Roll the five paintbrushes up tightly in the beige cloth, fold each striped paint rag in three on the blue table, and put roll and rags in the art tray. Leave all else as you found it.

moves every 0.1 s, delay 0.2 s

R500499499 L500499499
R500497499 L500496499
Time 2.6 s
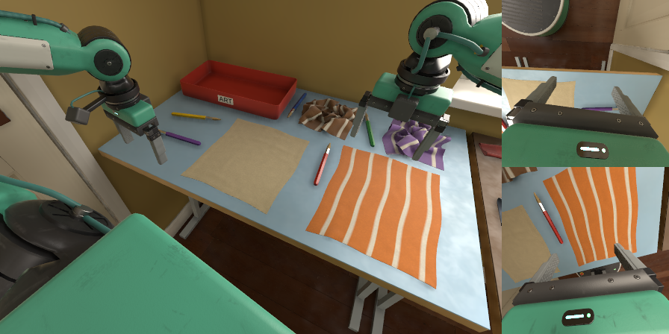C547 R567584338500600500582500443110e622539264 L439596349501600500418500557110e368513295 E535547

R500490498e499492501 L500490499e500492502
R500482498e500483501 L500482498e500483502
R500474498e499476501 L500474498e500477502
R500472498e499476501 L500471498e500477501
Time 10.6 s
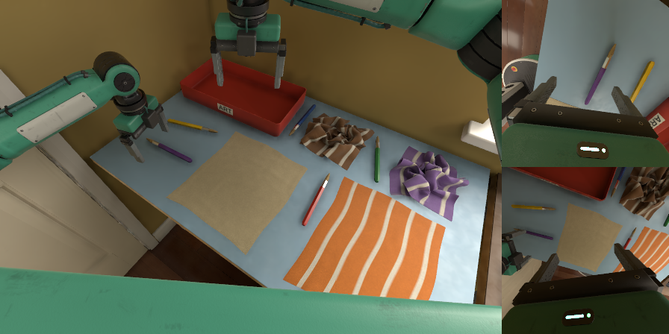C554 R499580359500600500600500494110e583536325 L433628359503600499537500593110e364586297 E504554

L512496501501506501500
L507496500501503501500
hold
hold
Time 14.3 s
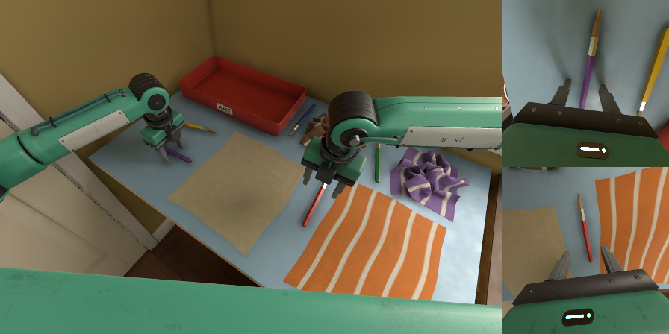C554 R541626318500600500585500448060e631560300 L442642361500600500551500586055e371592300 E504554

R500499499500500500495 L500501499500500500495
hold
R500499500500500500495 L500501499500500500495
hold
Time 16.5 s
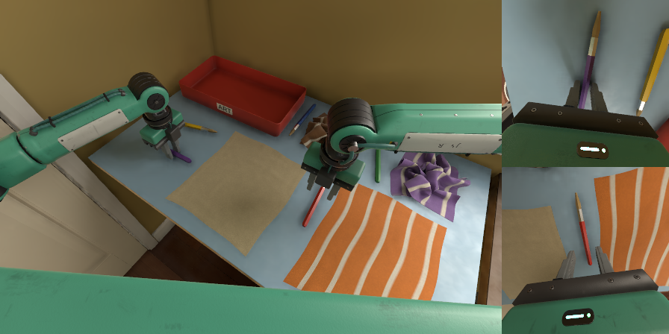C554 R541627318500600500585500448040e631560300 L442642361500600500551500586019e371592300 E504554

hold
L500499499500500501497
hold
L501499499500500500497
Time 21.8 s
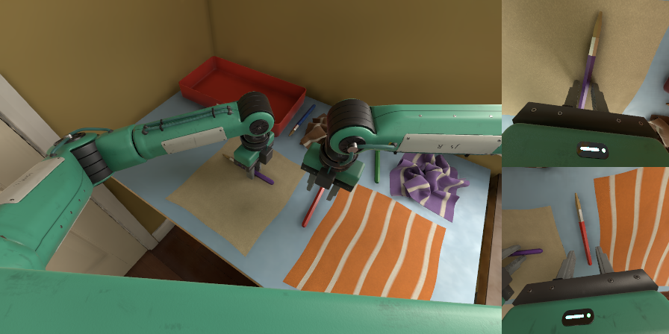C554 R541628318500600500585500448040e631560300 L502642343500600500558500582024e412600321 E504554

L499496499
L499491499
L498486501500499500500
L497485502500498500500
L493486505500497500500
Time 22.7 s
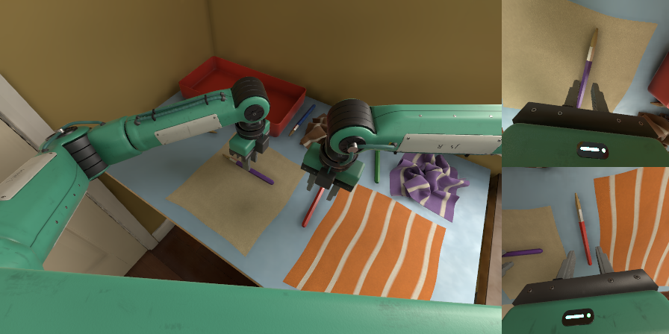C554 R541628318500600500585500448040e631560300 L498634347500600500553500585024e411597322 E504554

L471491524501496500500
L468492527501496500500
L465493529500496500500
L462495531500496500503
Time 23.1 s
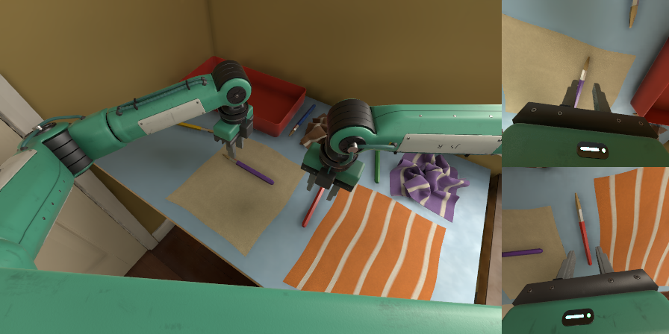C554 R541628318500600500585500448040e631560300 L488631356500600500549500587030e404593321 E504554

L460497533500496500500
L460499533500496500500
L461500533500496500500
L463502531501496500503
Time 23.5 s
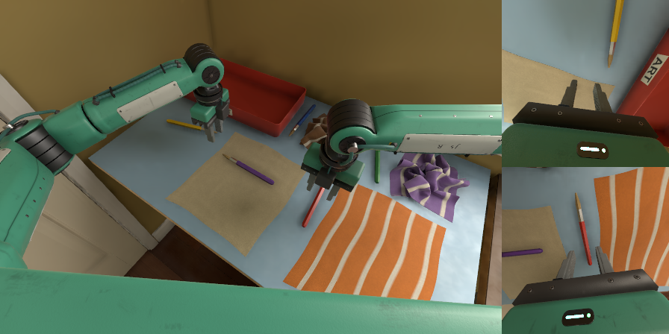C554 R541628318500600500585500448040e631560300 L472629369500600500543500590033e396590319 E504554

L466503528501496500500
L470505525501496500500
L474506522500496500500
L478508518500497501500
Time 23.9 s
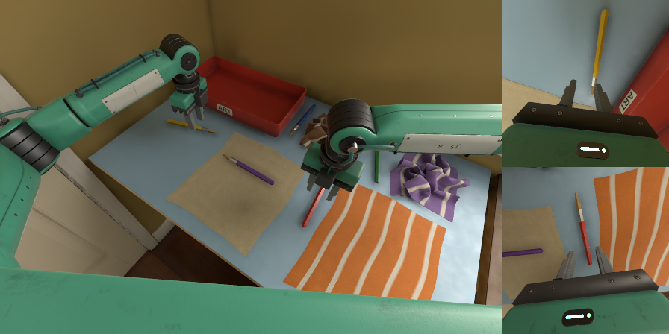C554 R541628318500600500585500448040e631560300 L457630382500600500538500592036e391587317 E504554

L482509514501497501500
L487510510501497500500
L491511507
L495511504
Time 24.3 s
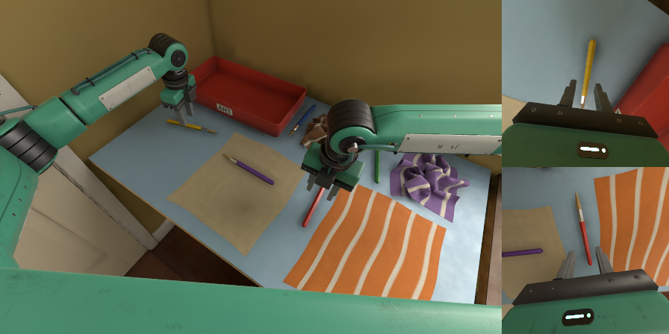C554 R541628318500600500585500448040e631560300 L448634389500600500534500594036e390587317 E504554

L499510501
L500508499e502500502
L500507499
L500506499
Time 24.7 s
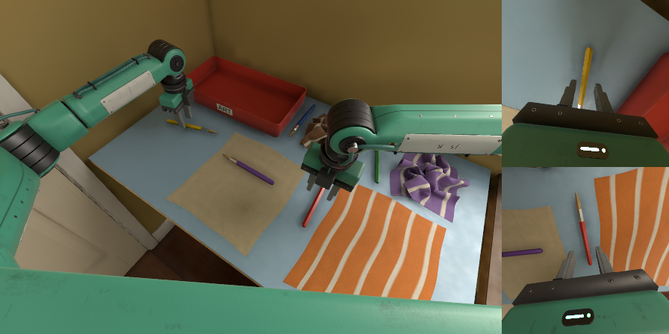C554 R541628318500600500585500448040e631560300 L446639391500600500533500595036e390588316 E504554

L500506499
L500505499
hold
hold
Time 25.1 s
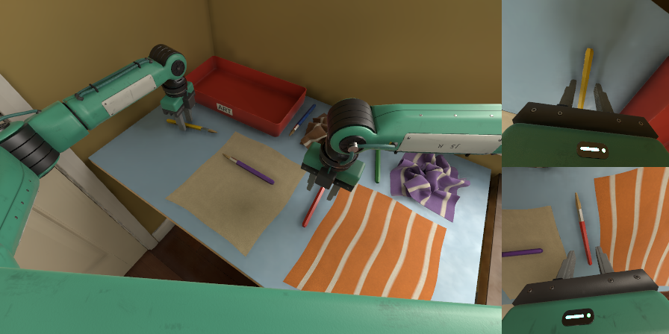C554 R541628318500600500585500448040e631560300 L446642391500600500533500595036e390588316 E504554

hold
hold
hold
L501499498
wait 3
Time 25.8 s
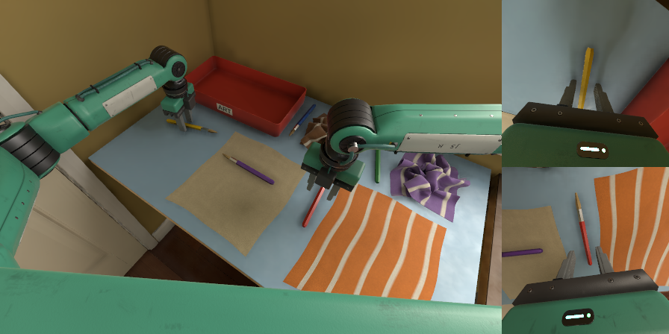C554 R541628318500600500585500448040e631560300 L447642391500600500533500595036e390589316 E504554

L500499499500500500497
hold
hold
L500499500500500500497
hold
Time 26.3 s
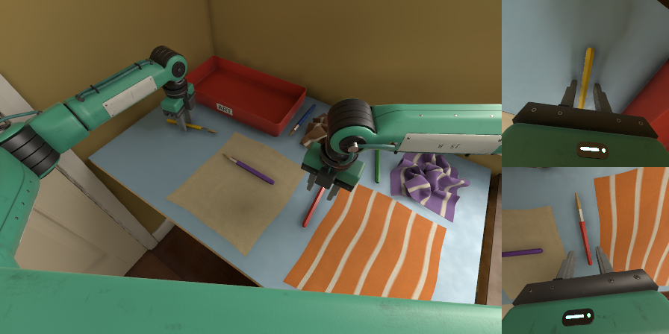C554 R541628318500600500585500448040e631560300 L447642391500600500533500595033e390589316 E504554

L500498499500500500497
hold
L500499499500500500497
hold
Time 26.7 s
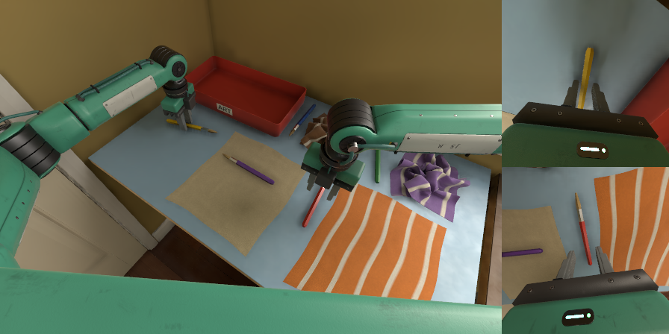C554 R541628318500600500585500448040e631560300 L446642391500600500533500595027e390589316 E504554

L500499499500500500497
hold
L500499499500500500497
hold
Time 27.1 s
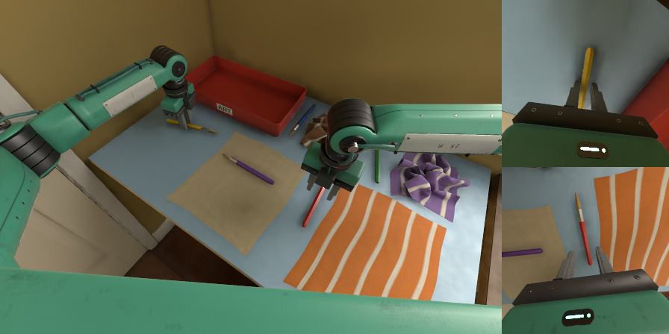C554 R541628318500600500585500448040e631560300 L446642391500600500533500595021e390589316 E504554

L500499499500500500497
hold
L500499499501500500497
hold
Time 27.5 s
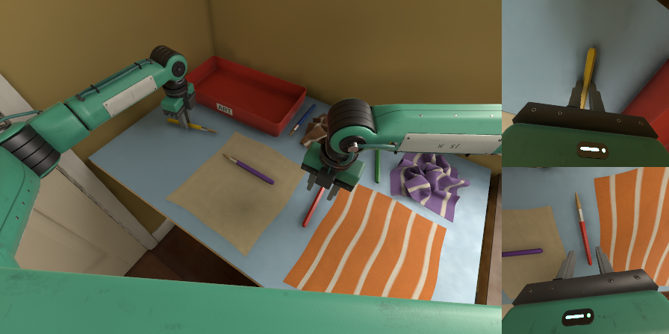C554 R541628318500600500585500448040e631560300 L446642391500600499533500595015e390589316 E504554

L500499499500500500497
hold
L500499499500500500497
L500499499500500500497
hold
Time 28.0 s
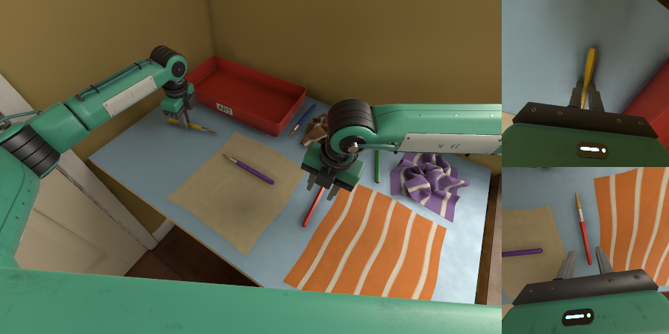C554 R541628318500600500585500448040e631560300 L446642391500600500533500595013e390589316 E504554

L500499499500500500497
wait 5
R500504499500500500497 L502493498500502500500
R500508498500500500496 L504487495500503500500
R500510498 L507484492500504500500
R500509498 L510485488500504500500
R499509498 L514485484500504500500
R499510498500500500496 L518486480500504500500
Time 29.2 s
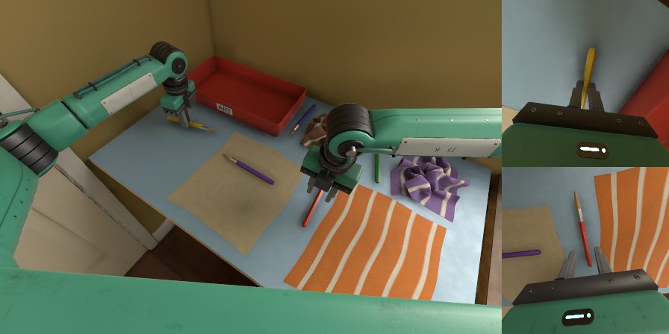C554 R541631318500600500585500448036e631562300 L448638389500600500536500593013e389588316 E504554

R500510498 L523488476500504500500
R500510498 L526490471500504500500
R500509498 L530492467500504500500
R500508499 L532493465500504500500
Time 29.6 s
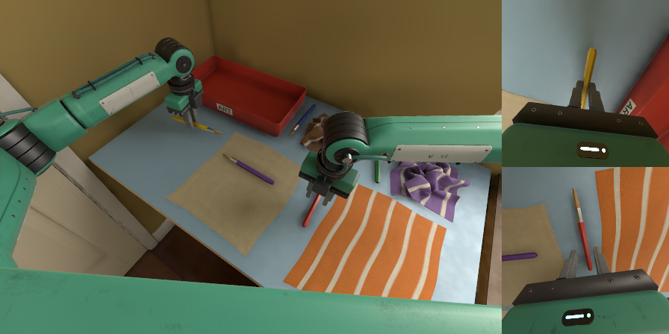C554 R541635317500600500585500448032e630564300 L455633382500600500541500591013e389587316 E504554

R500508499 L534495463500504500500
R500508499 L535497462500504500500
R500506499 L535499462499504500500
R500504499 L533500464499504500500
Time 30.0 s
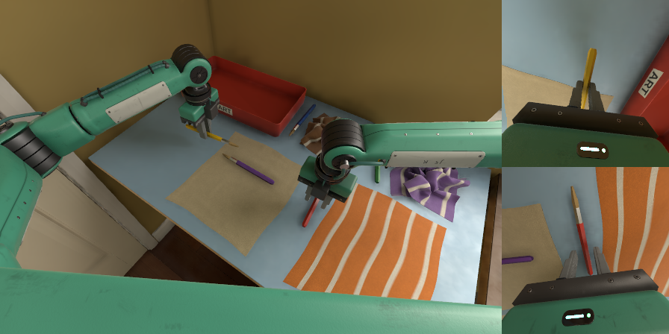C554 R541639317500600500585500448032e630566300 L468630368500600500547500588013e391589317 E504554

R500503499 L531502467500504500500
R500503500 L528504469500503500500
R499502500 L525506472500504500500e515506504
R499502499 L522507476500504499500
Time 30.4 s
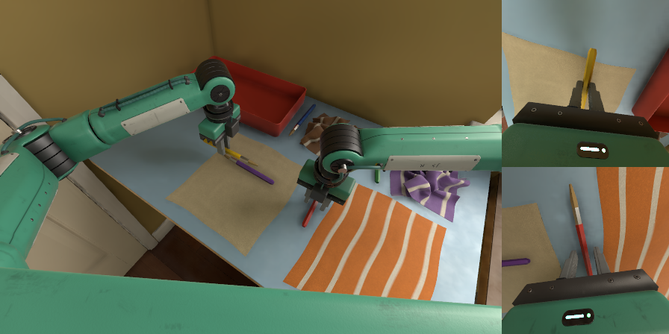C554 R541641317500600500585500448032e630568300 L482631353500600500552500586013e398593319 E504554

R499503499 L517507481500504499500
R500503499 L514509484499503500500
L510510489
L506511492500501500500
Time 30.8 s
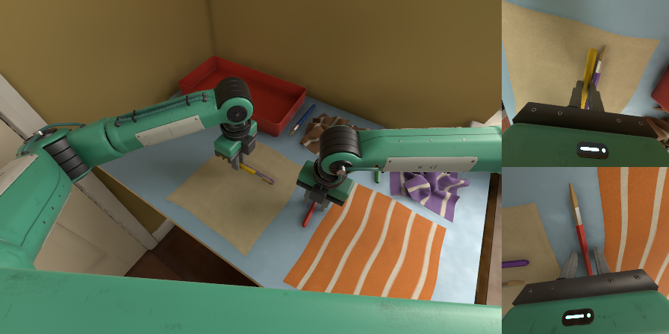C554 R541643317500600500585500448032e629569300 L492634342500600500557500582013e404597320 E504554

L503509495
L501507498
L500505500
L499505500
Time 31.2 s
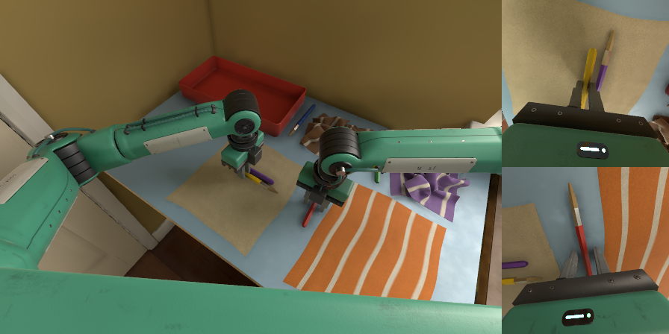C554 R541643317500600500585500448032e630569300 L495639340500600500558500582013e406599319 E504554

L499505499
L499505499
hold
hold
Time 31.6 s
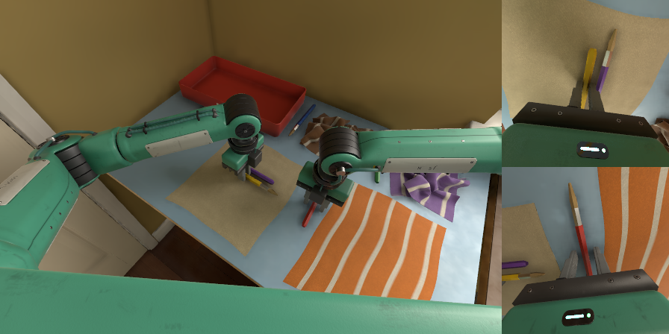C554 R541643317500600500585500448032e630569300 L495641340500600500558500582013e405600319 E504554

hold
hold
hold
R499499498
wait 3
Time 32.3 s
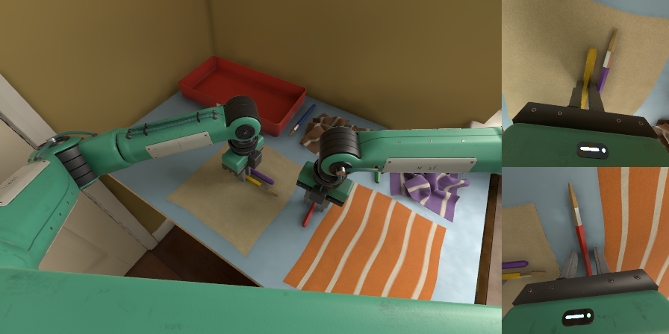C554 R541643317500600500585500448032e630569300 L495642340500600500558500582013e405600319 E504554

R500499499500500500497 L500499499500500500506
hold
R500499500501500500497
hold
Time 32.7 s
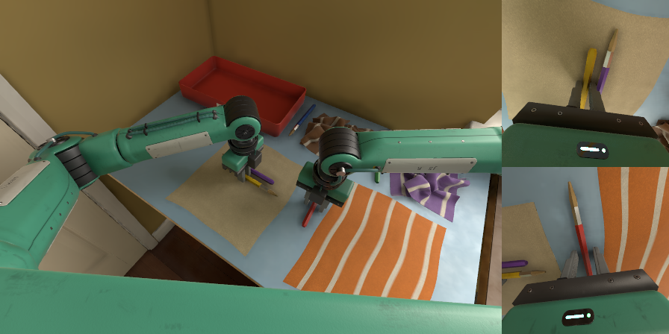C554 R541643317500600500585500448029e630569300 L495642340500600500558500582019e405600319 E504554

R499500499500500500497
hold
R500499499500500500497
hold
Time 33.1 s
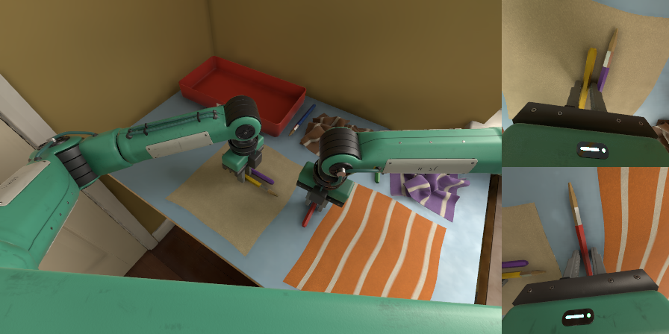C554 R541643317500600500585500448023e630569300 L495642340500600500558500582019e405600319 E504554

R500499499500500500497
hold
R499499500500500500497
hold
